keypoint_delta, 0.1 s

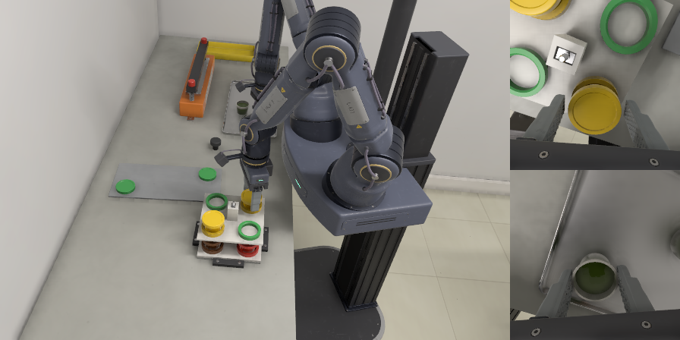R 94 925 1359, 0 100 0, -41 0 91, 47. L 57 846 886, 0 100 0, -25 0 97, 66. Base. Camera 962, 5 65 76, 100 -8 0

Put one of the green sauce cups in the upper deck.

R500499500498499503502499495 L500500500500499500500499500 B500500500
